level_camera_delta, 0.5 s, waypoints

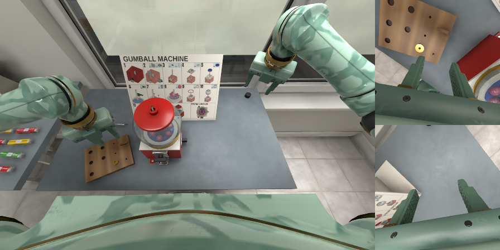R 264 336 361, 9 98 18, 87 1 -50, 69. L -275 401 178, -1 100 -1, 87 1 50, 44. Base. Head 0 60. Camera 557, 0 86 50, 100 0 0

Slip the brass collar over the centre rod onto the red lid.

R500500500500500500499 L468599454501500500500 B500500500
